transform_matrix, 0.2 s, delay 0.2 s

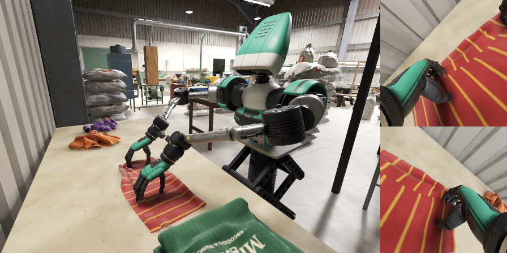R 596 -199 837, 5 -1 -100, 99 -14 5, 59, tips 15 11 124, 21 85 126, 4 85 126, -12 85 122, -28 88 109. L 610 28 836, 4 0 -100, -99 13 -4, 59, tips 14 -11 124, 21 -85 125, 4 -85 126, -13 -85 122, -28 -87 109. Base. Camera 771 614 1268, -46 -84 -29, -88 48 1
right matrix: 0.139 0.989 0.053 0.596 0.990 -0.139 -0.006 -0.199 0.002 0.053 -0.999 0.837; gripper: 0.059; thumb: 0.015 0.011 0.124; index: 0.021 0.085 0.126; middle: 0.004 0.085 0.126; ring: -0.012 0.085 0.122; little: -0.028 0.088 0.109
left matrix: -0.134 -0.990 0.044 0.610 -0.991 0.134 -0.002 0.028 -0.004 -0.043 -0.999 0.836; gripper: 0.059; thumb: 0.014 -0.011 0.124; index: 0.021 -0.085 0.125; middle: 0.004 -0.085 0.126; ring: -0.013 -0.085 0.122; little: -0.028 -0.087 0.109
base: 0.000 0.000 0.000

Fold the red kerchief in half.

right matrix: 0.139 0.989 0.051 0.601 0.990 -0.138 -0.008 -0.199 -0.001 0.051 -0.999 0.833; gripper: 0.096; thumb: 0.017 -0.027 0.116; index: 0.021 0.106 0.124; middle: 0.004 0.106 0.125; ring: -0.012 0.104 0.122; little: -0.027 0.102 0.104
left matrix: -0.134 -0.990 0.042 0.616 -0.991 0.134 -0.001 0.028 -0.005 -0.042 -0.999 0.833; gripper: 0.096; thumb: 0.016 0.027 0.116; index: 0.021 -0.105 0.125; middle: 0.004 -0.106 0.126; ring: -0.013 -0.104 0.122; little: -0.028 -0.104 0.102
